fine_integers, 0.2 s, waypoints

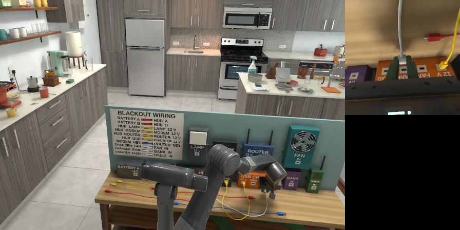R 528 -449 52, 50 0 -87, -1 100 0, 16. Base. Camera -668 -73 983, 91 11 -40, 13 -99 2
52824,-44891,5160,-88,26171,15,1585,0,0,0

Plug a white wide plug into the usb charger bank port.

55863,-45010,5160,-87,26174,19,0,3,-60,0
